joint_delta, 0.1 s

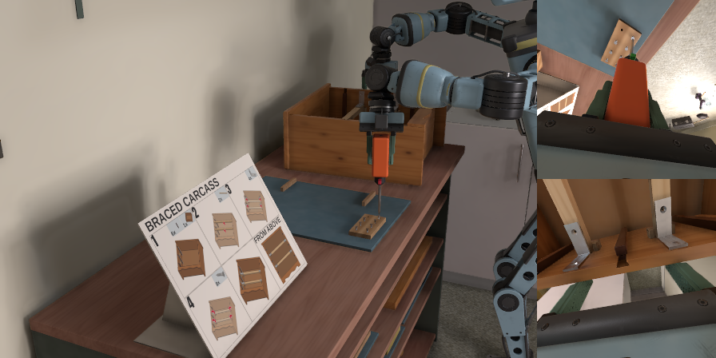R joints 126 32 -113 79 -73 80 -43, 571 -219 175, -1 0 -100, 100 -7 -1, 110. L joints 125 75 -105 99 -103 102 -60, 434 544 190, -7 35 -93, -99 -15 2, 42. Torso joints 465. Base. Camera 171 2102 750, 32 -88 -36, -94 -33 -2

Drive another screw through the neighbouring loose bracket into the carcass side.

R500499501500502498503500 L499500500499500499500490 B500500500
